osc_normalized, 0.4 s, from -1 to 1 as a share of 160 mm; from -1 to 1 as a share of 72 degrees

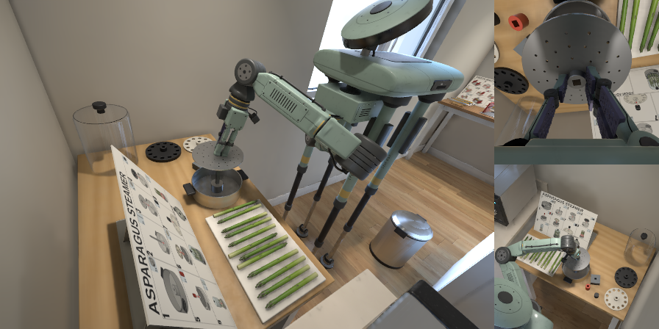R 667 -17 1031, 29 -4 -96, 16 99 0, 28. Base. Camera 925 543 1423, -45 -67 -59, -87 47 12

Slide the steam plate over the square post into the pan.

[0.001, -0.001, -0.083, 0.000, 0.000, 0.000, 0.67, 0.000, 0.000, 0.000]
